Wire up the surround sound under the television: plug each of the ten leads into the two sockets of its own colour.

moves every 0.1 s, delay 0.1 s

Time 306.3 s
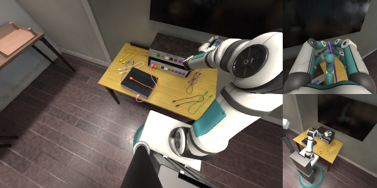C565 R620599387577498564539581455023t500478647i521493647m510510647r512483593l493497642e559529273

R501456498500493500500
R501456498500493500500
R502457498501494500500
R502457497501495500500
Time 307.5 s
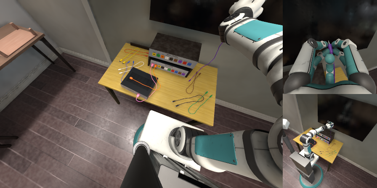C565 R620547387563498577547581464023t500478647i521493647m510511647r512483593l493497642e553524244

hold
hold
hold
hold
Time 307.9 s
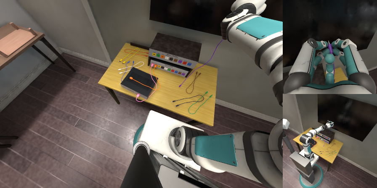C565 R620547387563498577547581464023t500478647i521493647m510511647r512483593l493497642e553524244

R502500498
R502501498
hold
hold
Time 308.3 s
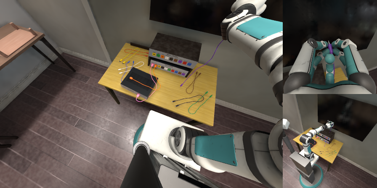C565 R620547387563498577547581464023t500478647i521493647m510511647r512483593l493497642e553524244

hold
hold
hold
R501499499
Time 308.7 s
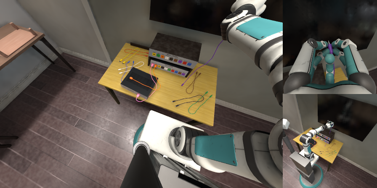C565 R620548387563498577547581464023t500478647i521493647m510511647r512483593l493497642e553524244

hold
hold
hold
hold
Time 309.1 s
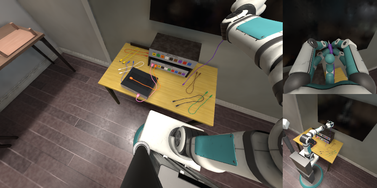C565 R620548387563498577547581464023t500478647i521493647m510511647r512483593l493497642e553524244

hold
hold
hold
hold
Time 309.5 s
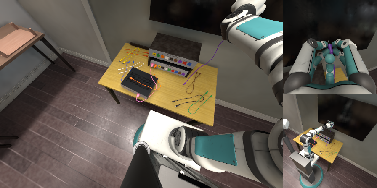C565 R620548387563498577547581464023t500478647i521493647m510511647r512483593l493497642e553524244

hold
hold
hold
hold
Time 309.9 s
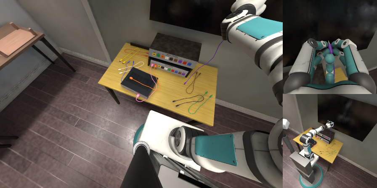C565 R620547387563498577547581464023t500478647i521493647m510511647r512483593l493497642e553524244

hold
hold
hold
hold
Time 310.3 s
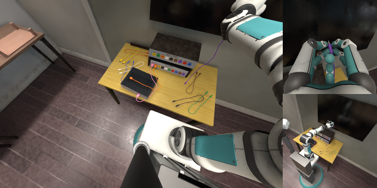C565 R620547387563498577547581464023t500478647i521493647m510511647r512483593l493497642e553524244

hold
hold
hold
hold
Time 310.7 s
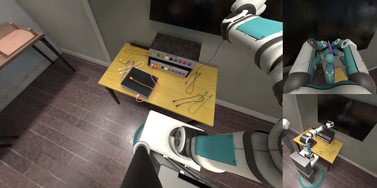C565 R620547387563498577547581464023t500478647i521493647m510511647r512483593l493497642e553524244

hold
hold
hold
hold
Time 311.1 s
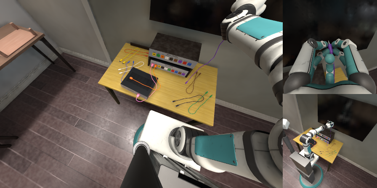C565 R620547387563498577547581464023t500478647i521493647m510511647r512483593l493497642e553524244

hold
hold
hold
R509486499499500501500
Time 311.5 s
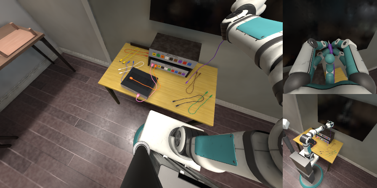C565 R620547387563498577547581464023t500478647i521493647m510511647r512483593l493497642e553524244

R519474500498501501500
R533477500498502501500
R546488501497503501500
R553495503497503501500
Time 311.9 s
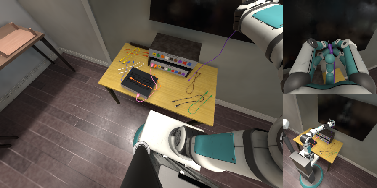C565 R631540388565501576545580460023t500478647i521493647m510511647r512483593l493497642e554524248

R553499503497503501500
R552502502498503500500
R551503501498503500500
R548508500498503500500
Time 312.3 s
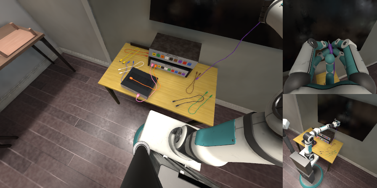C565 R653540390568505573542579455023t500478647i521493647m510511647r512483593l493497642e561526258

R543512499498503500500
R533515499498502501500
R523516499498501501500
R515515499498501500500
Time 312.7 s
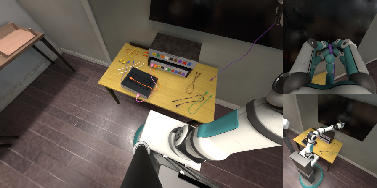C565 R670546390570509570540577451023t500478647i521493647m510511647r512483593l493497642e567528265

R509514499498501500500
R505511499499501501500
R503508499
R502506498499500501500
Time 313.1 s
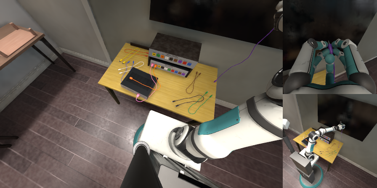C565 R674552391571511569539577449023t500478647i521493647m510511647r512483593l493497642e569528267

R502506498
R501505498
R501505499
R501505499499500500500
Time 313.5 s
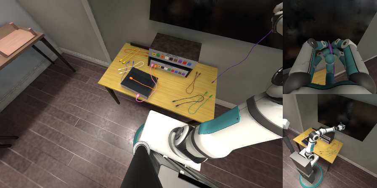C565 R675555390571512569538576448023t500478647i521493647m510511647r512483593l493497642e570529267

R500505498499500501500
R500505498
R500505498
R500506498499500500500
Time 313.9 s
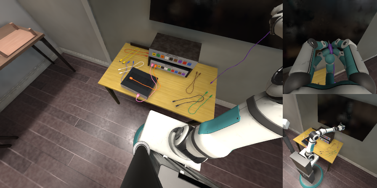C565 R675557390571513569538576447023t500478647i521493647m510511647r512483593l493497642e570529268

R499505498
R499505498499500501500
R499505498
R499505498
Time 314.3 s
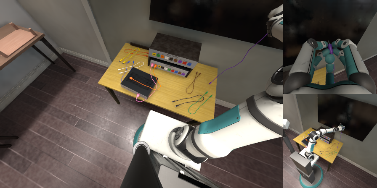C565 R675560390571515569537576446023t500478647i521493647m510511647r512483593l493497642e570529268

R499505499
R499505499499500500500
R499505498499500501500
R498505497
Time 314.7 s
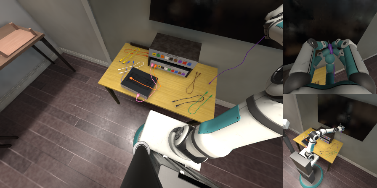C565 R674563390571516569537575445023t500478647i521493647m510511647r512483593l493497642e570529268

R498506497499500501500
R497509498
R496512498499500501500
R494516496498500501500
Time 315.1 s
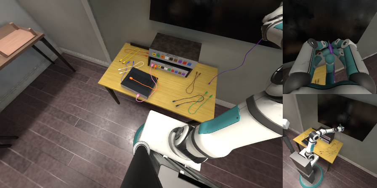C565 R673567390571517569536575444023t500478647i521493647m510511647r512483593l493497642e570529268

R493517495498500501500
R495511497499499501500
hold
R500500498
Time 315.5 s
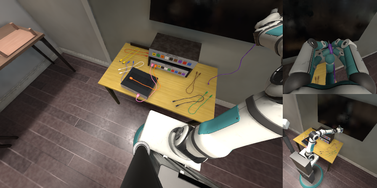C565 R671573389570520569535574443023t500478647i521493647m510511647r512483593l493497642e570529268

hold
hold
hold
hold
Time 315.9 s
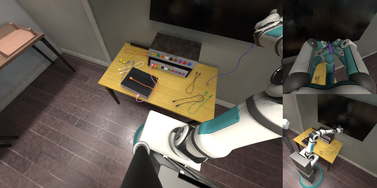C565 R671573389570520569535574443023t500478647i521493647m510511647r512483593l493497642e569529268

hold
R492514495498500501500
R484530491497500503500
R478537487496499503500
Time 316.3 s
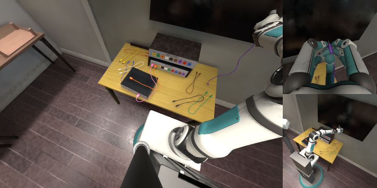C565 R668578388569522568534574442023t500478647i521493647m510511647r512483593l493497642e568528267

R475537484496498503500
R474538483496498503500
R475539483496499503500
R476539484496499503500
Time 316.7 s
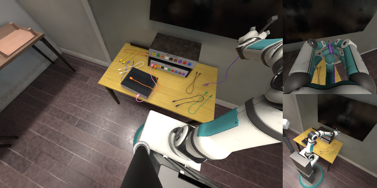C565 R657595382567529569532572438023t500478647i521493647m510511647r512483593l493497642e566527264

R476539484496498503500
R477539484495498503500
R477540484495498504500
R478540485496498504500
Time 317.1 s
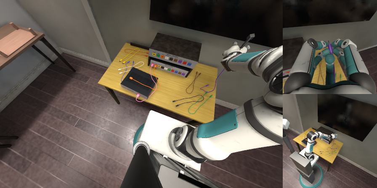C565 R647612375564536568531569434023t500478647i521493647m510511647r512483593l493497642e565527264

R478540485496498504500
R478541486495498504500
R478541488495497504500
R478541490495497504500
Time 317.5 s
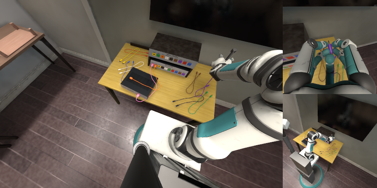C565 R637631369559545567529566431023t500478647i521493647m510511647r512483593l493497642e566528268

R478542493496497505500
R478542498496496505500
R479542502496495505500
R479541508496495505500
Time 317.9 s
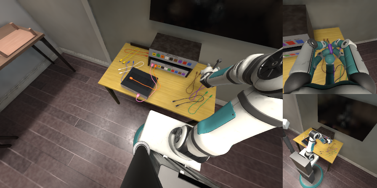C565 R627650367552553567529563428023t500478647i521493647m510511647r512483593l493497642e570532278

R479540513496495505500
R480540515497495505500
R480539516497494505500
R481539516497494505500
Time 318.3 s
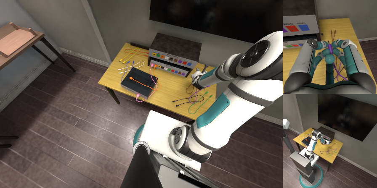C565 R618668373543560567529561427023t500478647i521493647m510511647r512483593l493497642e573540292

R482539517497495505500
R483540518497495505500
R484540519497495504500
R487539520497496503500
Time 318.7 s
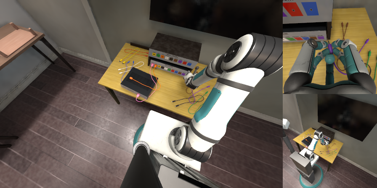C565 R609686382534566567531560426023t500478647i521493647m510511647r512483593l493497642e576552306

R490538521497496503500
R496532519498497502500
R501523516
R502511509500499501500
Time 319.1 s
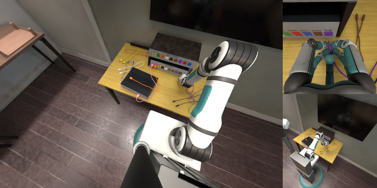C565 R606702391528569566533558425023t500478647i521493647m510511647r512483593l493497642e577564315

R501503502
hold
hold
hold
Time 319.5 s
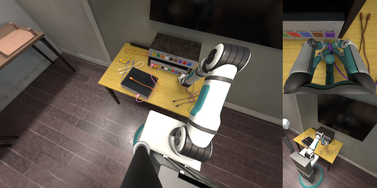C565 R606704392527570566533558425023t500478647i521493647m510511647r512483593l493497642e577565316

hold
hold
hold
R500498499
hold
R500498499
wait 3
R500500503501507500500
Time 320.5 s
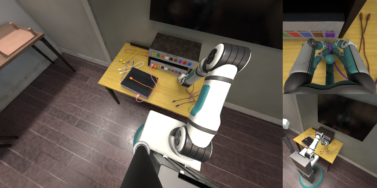C565 R606704392527570566533558425023t500478647i521493647m510511647r512483593l493497642e577565316

R501501507501515500500
R500502509501517500500
R500502508501516499500
R501501506500510499500
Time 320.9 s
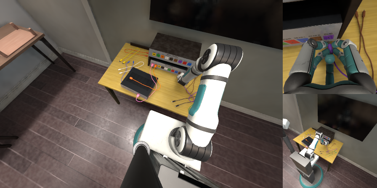C565 R607705396540569561517559421023t500478647i521493647m510511647r512483593l493497642e571568320

R502500504
R503499504
R503499503
R502498502
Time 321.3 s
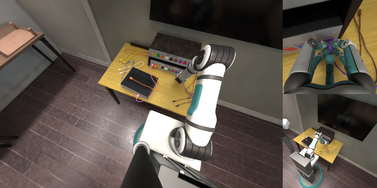C565 R607705398544569558513559420023t500478647i521493647m510511647r512483593l493497642e571569321

R501498501501500500500
hold
hold
hold
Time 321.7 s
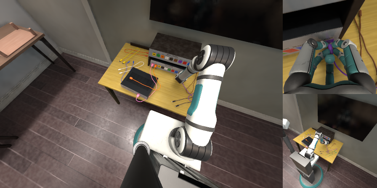C565 R608705398544568558513559420023t500478647i521493647m510511647r512483593l493498642e571569321

R502499502
R503499505
R504498507
R504498508
hold
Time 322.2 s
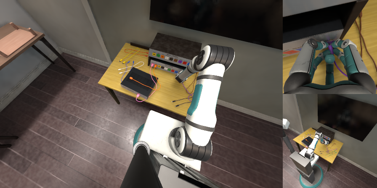C565 R608705400544569558513559420022t500481645i521493647m511512647r512483593l493501641e571570321

Rt500494502
R501499501t500491503
R500499499t500489504
Rt500487505
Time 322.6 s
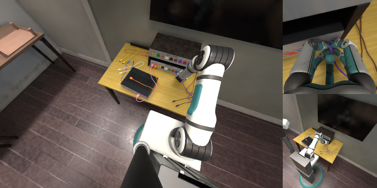C565 R609705401544569558513559420022t500480645i521493647m512512647r512483593l493500641e571570321

Rt500487505
hold
hold
hold
